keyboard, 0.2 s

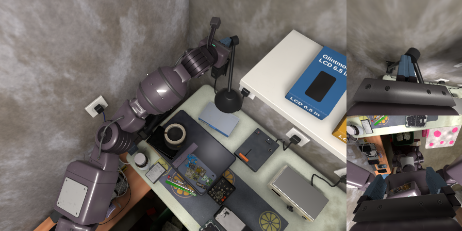R -47 604 -88, 0 100 0, 75 0 -66, 94. L 137 630 547, 63 35 70, 74 1 -67, 0. Camera 1125, -6 91 41, 100 7 0

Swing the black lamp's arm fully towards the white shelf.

L> d4 w1
